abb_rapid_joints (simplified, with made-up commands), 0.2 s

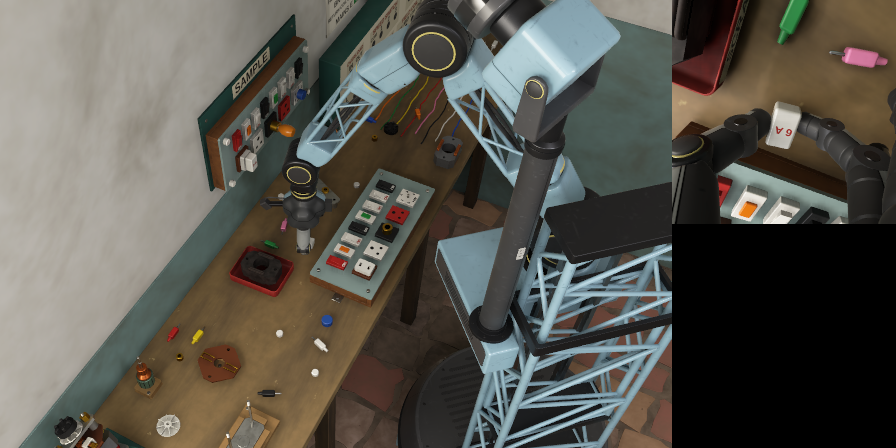R joints -51 35 7 116 -8 29 82, 378 488 833, 0 0 -100, 95 -31 0, 20, tips 0 -23 175, 30 100 174, 0 19 177, -30 97 175. Torso joints 464. Camera -799 734 2347, 61 -17 -77, -26 -97 1
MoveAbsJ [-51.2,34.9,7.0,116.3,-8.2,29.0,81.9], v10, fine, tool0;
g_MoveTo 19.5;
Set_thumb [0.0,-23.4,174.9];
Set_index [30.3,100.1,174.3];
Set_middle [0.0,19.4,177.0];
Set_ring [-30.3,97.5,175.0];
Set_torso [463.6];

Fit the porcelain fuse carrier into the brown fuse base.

MoveAbsJ [-46.6,35.5,11.3,115.8,-13.1,29.7,68.0], v100, fine, tool0;
g_MoveTo 4.9;
Set_thumb [0.0,-12.1,170.5];
Set_index [30.3,98.0,174.6];
Set_middle [0.0,1.2,170.0];
Set_ring [-30.3,94.9,176.0];
